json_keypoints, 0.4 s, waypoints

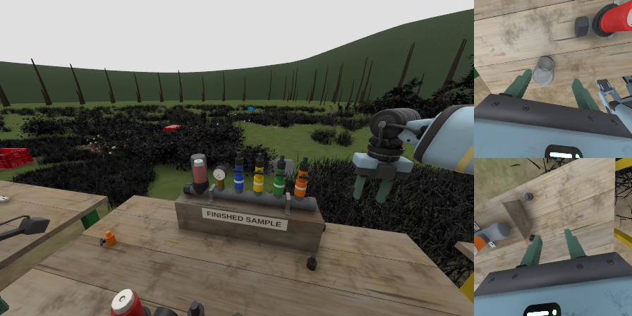R 602 -381 230, 0 -1 -100, -32 -95 1, 45. L 345 371 164, 0 -1 -100, -56 -83 0, 80. Base. Camera 217 0 501, 93 0 -37, 0 -100 0
{"right": {"points": [602.3, -380.1, 349.7, 612.3, -350.7, 229.3, 591.4, -412.3, 230.1]}, "left": {"points": [344.9, 372.2, 283.8, 317.2, 330.0, 164.1, 372.9, 412.8, 163.6]}, "base": [0.0, 0.0, 0.000]}

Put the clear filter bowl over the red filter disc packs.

{"right": {"points": [602.3, -380.0, 349.4, 612.3, -350.6, 229.0, 591.4, -412.2, 229.8]}, "left": {"points": [336.4, 399.4, 267.6, 330.2, 349.3, 147.8, 343.7, 448.1, 147.4]}, "base": [0.1, -0.3, 0.001]}
